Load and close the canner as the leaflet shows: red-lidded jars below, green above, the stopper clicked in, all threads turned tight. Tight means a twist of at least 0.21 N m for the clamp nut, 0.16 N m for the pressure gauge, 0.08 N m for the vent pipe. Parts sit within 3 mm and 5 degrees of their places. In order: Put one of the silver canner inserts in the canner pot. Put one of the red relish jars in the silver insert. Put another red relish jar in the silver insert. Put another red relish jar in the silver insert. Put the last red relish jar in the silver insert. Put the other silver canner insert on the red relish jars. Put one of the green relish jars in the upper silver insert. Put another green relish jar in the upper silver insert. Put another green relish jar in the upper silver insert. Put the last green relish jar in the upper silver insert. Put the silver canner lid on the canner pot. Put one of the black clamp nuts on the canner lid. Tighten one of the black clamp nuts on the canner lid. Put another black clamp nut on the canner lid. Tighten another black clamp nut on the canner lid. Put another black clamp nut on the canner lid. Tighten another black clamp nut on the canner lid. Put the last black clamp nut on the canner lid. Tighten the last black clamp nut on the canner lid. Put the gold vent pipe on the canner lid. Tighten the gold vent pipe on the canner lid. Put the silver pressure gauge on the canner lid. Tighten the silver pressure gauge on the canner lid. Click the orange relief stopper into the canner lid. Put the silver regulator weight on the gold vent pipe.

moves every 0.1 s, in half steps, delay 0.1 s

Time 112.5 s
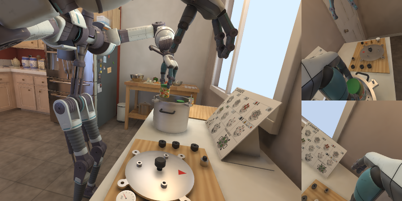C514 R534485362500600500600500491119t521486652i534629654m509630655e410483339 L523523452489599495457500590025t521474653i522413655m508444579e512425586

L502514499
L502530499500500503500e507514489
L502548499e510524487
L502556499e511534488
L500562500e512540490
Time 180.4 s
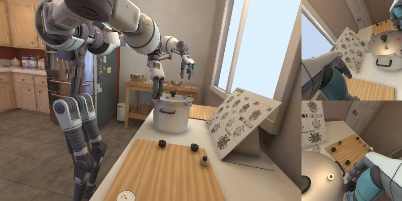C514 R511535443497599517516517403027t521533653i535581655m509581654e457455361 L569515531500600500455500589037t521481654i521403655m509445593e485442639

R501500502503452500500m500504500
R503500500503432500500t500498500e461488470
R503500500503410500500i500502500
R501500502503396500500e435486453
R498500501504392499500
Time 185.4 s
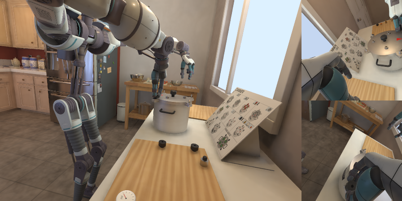C514 R511535443492598484542518589023t521536653i534580654m509579654e432451345 L569515531500600500455500589037t521481654i521403655m509445593e485442639

R502502499499574498500e482500491
R502502499499572498500
R502502499499572498500
R502502499496574498500
R502502499496580498500
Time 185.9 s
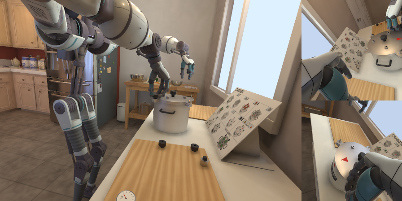C514 R511535443484598494590518541023t521536653i534580654m509579654e430452344 L569515531500600500455500589037t521481654i521403655m509445593e485442639

R502502499497584500500e531504516
R502502499497588500500
R502502499496594501500e558502532
R499502498496600501500
R499502498494604500500e574504548
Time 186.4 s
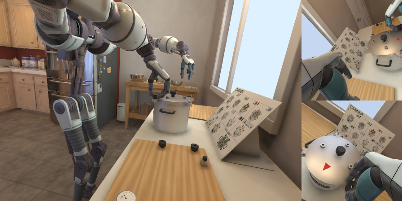C514 R511535443484598509590518461023t521535653i534580654m509579654e441454350 L569515531500600500455500589037t521481654i521403655m509445593e485442639

R499502498494608502500
R499502498494610502500e573514553
R499502498494600502500
R499502498497574503500e545500538
R500500500497546503500
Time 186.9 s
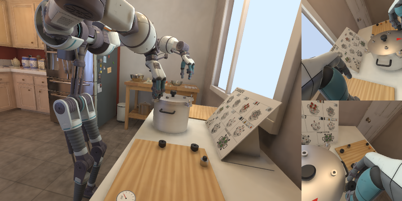C514 R511535443498598518519518404023t521535653i534580654m509579654e456456361 L570515531500600500455500589037t521481654i521403655m509445593e485442639

R500500500497522503500
hold
hold
hold
R500500500500496500500t502511498i499495499m500496499
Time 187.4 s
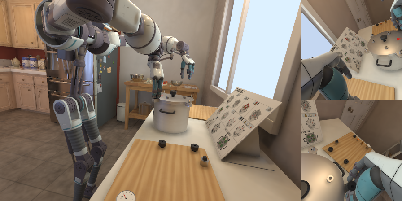C514 R511535443500599517504517402023t520535653i534580654m509579654e458456362 L569515531500600500455500589037t521481654i521403655m509445593e485442639

R500500500500492500500t500502500i500499500m500499500
R500502500501488502500t500499500i500501500m500501500
R500502500501486502500
R500502500500480500500t500499500i500501500m500501500e493490495
R503500500500472500500i500501500m500501500
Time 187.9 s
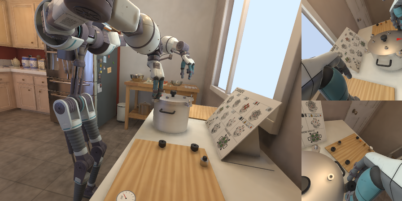C514 R511535443497598517514517403027t521534653i534582655m509580654e457455361 L569515531500600500455500589037t521481654i521403655m509445593e485442639

R503500500500458500500t500496500i500504500m500505500
R501500502503442500500t500496500e469488476
R501500502503418500500i500502500m500504500
R501500502503400500500t500499500m500501500e439486455
R500500500504394499500
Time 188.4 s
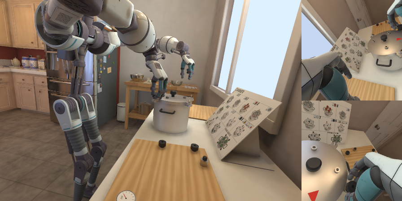C514 R511535443488598512565517426035t520530653i534585655m509586654e448452354 L570515531500600500455500589037t521481654i521403655m509445593e485442639

R498502501504394499500i500501500e426494452
R500502503504400499500
R501502504504406499500
R500502503506412500500e455486478
R500502500506418500500
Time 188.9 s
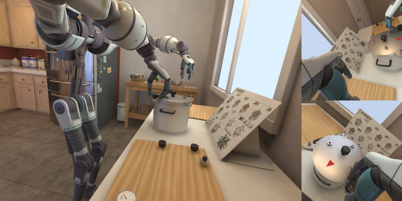C514 R511535443483598497598518509035t520529653i534584654m509586654e433450346 L569515531500600500455500589037t521481654i521403655m509445593e485442639

R500500500506422500500i500502500e477486491
R498500501504426502500
R500500500503428500500
R500502500503430500500t501501500
R498500501504428502500i500499500e515504506
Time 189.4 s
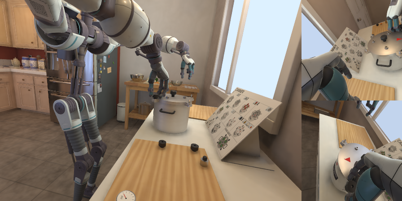C514 R511535443489598486567518572036t520529653i534586654m509586654e431448345 L569515531500600500455500589037t521481654i521403655m509445593e485442639

R498498501503426503500e519522507
R498498501501426502500e523550509
R498498501501420502500
R497504500501414504500
R498500501501408504500
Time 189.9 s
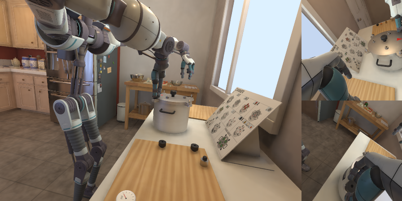C514 R511535442501598482503518598034t521530653i534585654m509586654e438457348 L569515531500600500455500589037t521481654i521403655m509445593e485442639

R498498501500398503500e561510538
R497500500500392503500e564502543
R497498500500390503500
R497500500500390503500e564498548
R500500500498390501500e560480549
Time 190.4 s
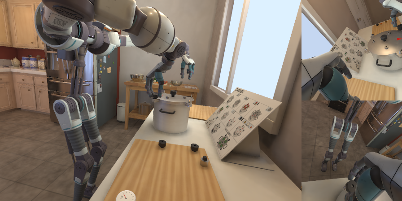C514 R511535443515598491420518557034t521530653i534585654m509586654e453458358 L570515531500600500455500589037t521481654i521403655m509445593e485442639

R500498500497398503500e551472546
R498498501497422503500
R498500501497450503500
R499500498498476501500
hold
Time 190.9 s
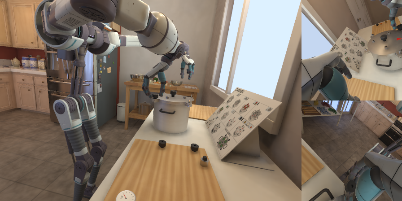C514 R511535443517598503402517489034t521530653i534585654m509586654e461455365 L569515531500600500455500589037t521481654i521403655m509445593e485442639

R499500498497500500500
R500500500
hold
hold
R500500500500504500500t500501500e500494500
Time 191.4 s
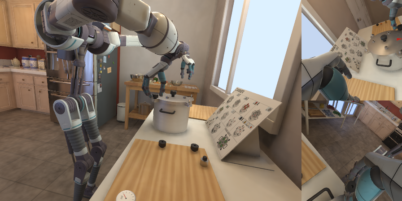C514 R511535443517598502402517488034t521530653i534585654m509586654e461455365 L569515531500600500455500589037t521481654i521403655m509445593e485442639

R500500500500508500500t500505500i500497500m501496500e499494498
R500500500500512500500t500506500i500496500m501495500e496498495
R500502500500514500500t500505500i500496500m500495500
R500500500500520500500t500500499i500496500m500495500
R500500500500528500500t501501499i500501500m500499500
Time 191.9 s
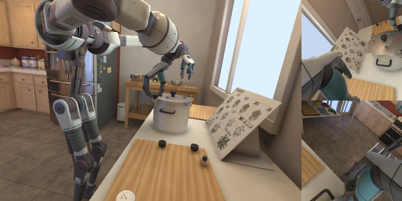C514 R511535443518598500402518498027t521534654i534582654m509581655e460455364 L569515531500600500455500589037t521481654i521403655m509445593e485442639

R500500500500542500500t502514497i499496499m500495498
R500500500500558500500t503527492i498490497m499490495e476502478
R500500500500582500500t504535488i498485495m499484493
R500500500500600500500i498485495e450504459
R500500500502608499500
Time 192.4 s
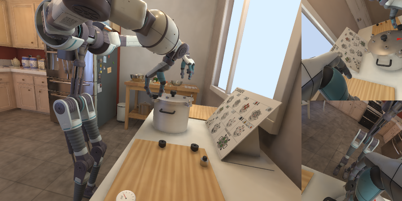C514 R511535443514598490416518551023t520537653i533580654m509580654e453456358 L570515531500600500455500589037t521481654i521403655m509445593e485442639

R500500500500610497500e435496453
R500500500500606497500
R500502500500602497500e438488461
R500502500502594499500
R500502500502586499500
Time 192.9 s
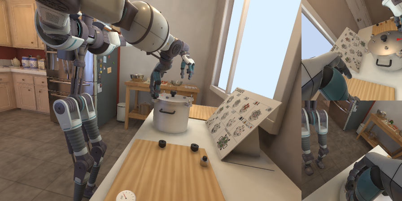C514 R511535443500598482497518598022t520537653i533580654m509579654e438454348 L569515531500600500455500589037t521481654i521403655m509445593e485442639

R500502500500582497500e459482479
R501502502499578498500
R501502502499574498500
R501502502499574498500
R501502502499574498500
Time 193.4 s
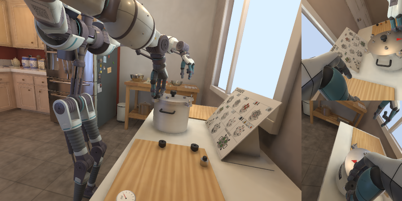C514 R511535442488598487564518574022t520536653i533580654m509579654e430451344 L569515531500600500455500589037t521481654i521403655m509445593e485442639

R501502502497572497500
R501502502496574498500
R501502502497578500500
R503502500497582500500
R502502499497588500500
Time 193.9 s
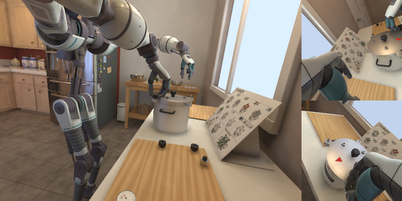C514 R511535443482598498597518514022t519536653i533580654m509579654e433453345 L569515531500600500455500589037t521481654i521403655m509445593e485442639

R502502499497596500500e555502532
R502502499496600501500t508533488
R500502497494606502500e577504548
R499502496494600502500
R499502496496576501500t514533488i498489497m498481493
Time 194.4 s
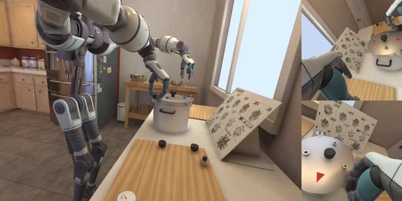C514 R511535443488598514570518431022t514537652i534577653m510582654e448455354 L569515531500600500455500589037t521481654i521403655m509445593e485442639

R497500497496550501500e536502527
R497500497497524503500
Rt517532488
hold
hold
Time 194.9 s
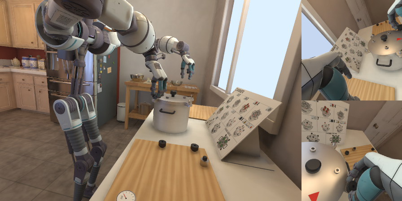C514 R511535444493599515547517413020t513538652i535576653m510582654e453455358 L570515531500600500455500589037t521481654i521403655m509445593e485442639

R496498495t511520495i498495498m499488496
Rt502503500i500499500m500498500
Rt500499500i500501500m500501500
R497498497
R497496497t500500499i499501500
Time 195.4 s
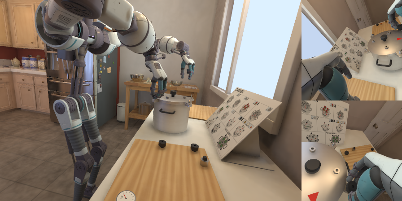C514 R511535443492599515546517413024t513535653i535578654m510583655e453455358 L570515531500600500455500589037t521481654i521403655m509445593e485442639

R497494497m500501500
R499482498t500497500i499503500m500504500
R499468498t504492500i499508500m500508500
R503454487499490498500t506492501i499510500m500506500
R507452471499478496500t506495501i499506501m500502500
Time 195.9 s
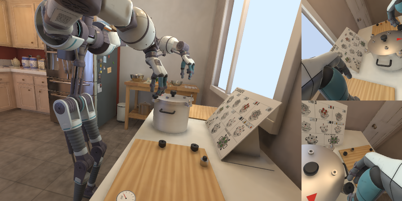C514 R511528442492599515548517414039t517529652i534586654m510589655e450452356 L570515531500600500455500589037t521481654i521403655m509445593e485442639

R509472448499464493500t504499501e430482454
R512498430498454491500e410496442
R514518420498448488500t502501500e396512441
R513532419498446488500
R513546422498446491500
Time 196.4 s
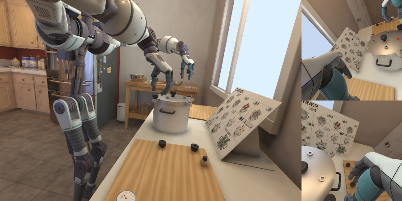C514 R515528423495599509581509442040t521528653i533588655m510589654e427452342 L569515531500600500455500589037t521481654i521403655m509445593e485442639

R514560423498448491500
R512574427498450491500
R512584433498454491500e431526480
R511592439498460491500e449522486
R509594445498464494500
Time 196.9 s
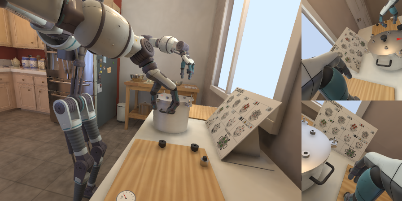C514 R519547404498600503598503482040t521528653i533588655m510589654e408460336 L569514531500600500455500589037t521481654i521403655m509445593e485442639

R507590452497468497500
R508578460499474496500
R505568472499482496500
R500558484500490497500e507512502
R499542493499494498500
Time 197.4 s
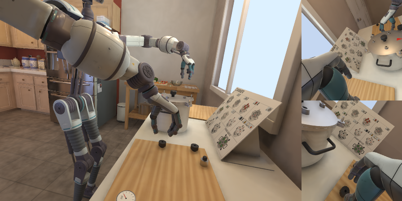C514 R520568395500600500600500504040t521528653i533588655m510589654e406465335 L569515531500600500455500589037t521481654i521403655m509445593e485442639

R500526497
R500514500
hold
hold
hold
R501510504
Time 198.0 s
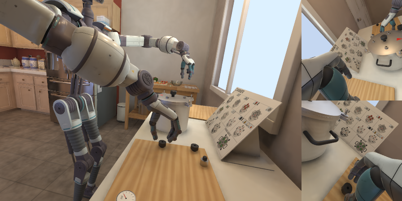C514 R520571394500600499600500505040t521528653i533588655m510589654e407466336 L569515531500600500455500589037t521481654i521403655m509445593e485442639

R504518507
R502522506
R501520502
R499518498
R499514498
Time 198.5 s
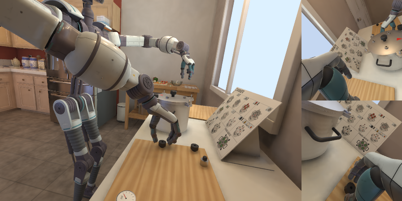C514 R521576396500600500600500505040t521528653i533588655m510589654e409469336 L570515531500600500455500589037t521481654i521403655m509445593e485442639

hold
R500502500
hold
hold
Rt500503500i500496500m499496500
Rt500504500i500494500m499495500
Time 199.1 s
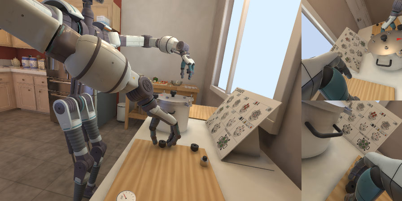C514 R521577396500600499600500505039t521528653i533587655m509588655e409469337 L570515531500600500455500589037t521481654i521403655m509445593e485442639

Rt500504500i500494500m500495500
Rt500504500i500494500m500495500
Rt500504500i500494500m500495500
Rt500504500i500494500m500495500
Rt500499500i500494500m500499500
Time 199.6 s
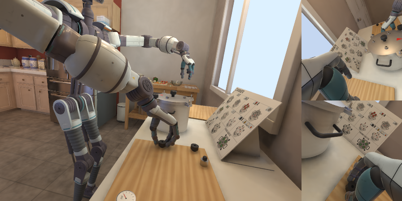C514 R521577396500600499600500505025t522534653i533578655m509581655e409469337 L569515531500600500455500589037t521481654i521403655m509445593e485442639

Rt500505499i500497499m500498499
Rt501513497i499495498m500495498
Rt501517496i499495498m500494498
R500492500t501512497i499495498m500495498
R500478500t501512497i499493498m499493498
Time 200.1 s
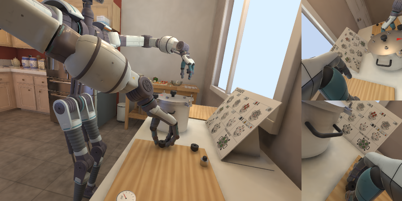C514 R521577396500600500600500505022t521535653i534577655m509580655e409469336 L570515531500600500455500589037t521481654i521403655m509445593e485442639

R503460503502498499500t501512497
R506444508502492499500t501513497
R514430517501482502500m500493497e506460500
R527420529501472502500t501514497i499493498
R536416537500464500500t502516496i499492498m500492497
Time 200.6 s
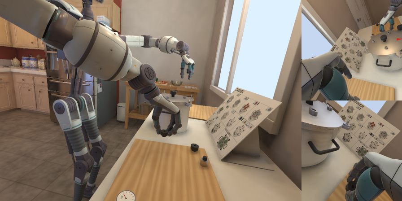C514 R524560399501600500598499517022t522535653i534576655m509580654e409461336 L569514531500600500455500589037t521481654i521403655m509445593e485442639

R538418542501458502500t502517495m500491496
R540414542501454502500m500491497
R543412545500452500500i499492497e548456517
R543420548501452502500m499491497e554466520
R547428550501450502500e559482524
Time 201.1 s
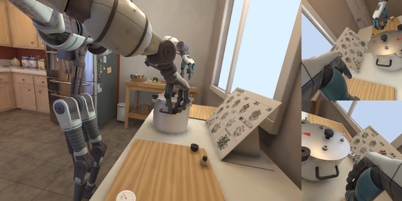C514 R534538411500600499583500556021t522536653i534575654m509580655e420450340 L569515531500600500455500589037t521481654i521403655m509445593e485442639

R550436550503448500500e566494528
R548448551503448500500e572502533
R547460550501448502500e578508537
R547468550500448500500e580512543
R543478548500452500500e577516545
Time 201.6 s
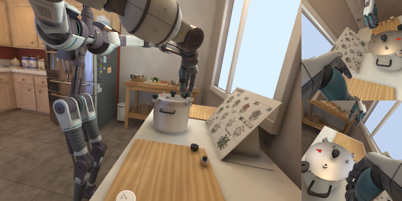C514 R547525424500600500546500589021t522536653i534575654m509579654e439451349 L569515531499600500455500589037t521481654i521403655m509445593e485442639

R539484543502458499500e569514544
R528504534501468502500e558516538
R518522521501478502500e542518528
R512526511500488500500
R504522502
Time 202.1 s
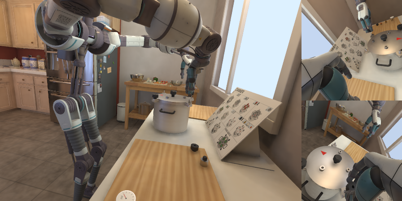C514 R554527432500600501520500598021t522536653i534575654m509579654e453455358 L570515531500600500455500589037t521481654i521403655m509445593e485442639

R500518500
hold
R500500500
hold
hold
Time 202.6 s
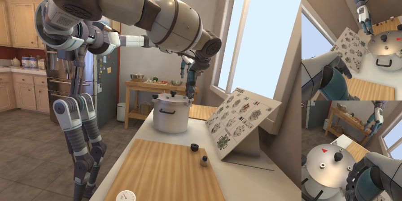C514 R554529432500600500520500598021t522536653i534575654m509579654e453456358 L569515531500600500455500589037t521481654i521403655m509445593e485442639

hold
R498502501500500494500
R497502503501500492500
R495504504501500492500
R497504505502500493500
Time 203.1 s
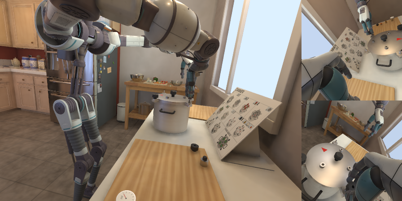C514 R554530433505600501520498598021t522536653i534575654m509579654e451457356 L569515531500600500455500589037t521481654i521403655m509445593e485442639

R498508501502500496500
R500510500
R500514500
R500514500
R500514500
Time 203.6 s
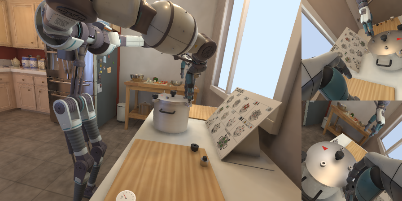C514 R554533433506600501520497598021t522536653i534575654m509579654e450459356 L570515531500600500455500589037t521481654i521403655m509445593e485442639

R500514500
hold
R500504500
hold
hold
R504504499498514507500e503486503
